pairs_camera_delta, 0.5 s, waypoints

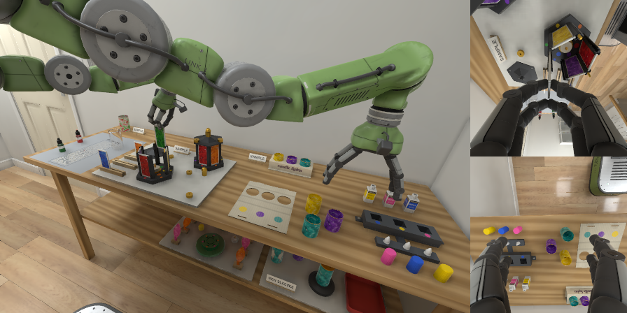R 298 64 505, -5 90 44, -93 -20 31, 126, tips 18 -74 147, 18 74 147, -18 74 147, -18 -74 147. L -313 -132 859, -45 72 53, -36 40 -84, 0, tips 18 7 146, 18 -6 146, -18 -6 145, -18 4 145. Base. Camera 499, 4 -90 -44

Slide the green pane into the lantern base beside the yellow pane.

R: position x=+0 y=+0 z=+0 rotation rx=+0.0 ry=+0.0 rz=-0.1 | L: position x=-3 y=+66 z=+33 rotation rx=+0.1 ry=+0.1 rz=-0.1 thumb thumb_x=+0 thumb_y=-21 thumb_z=-12 index index_x=+0 index_y=+31 index_z=-20 middle middle_x=+0 middle_y=+28 middle_z=-18 ring ring_x=+0 ring_y=-28 ring_z=-19 | base forward=+0 left=+0 turn_left=+0.0
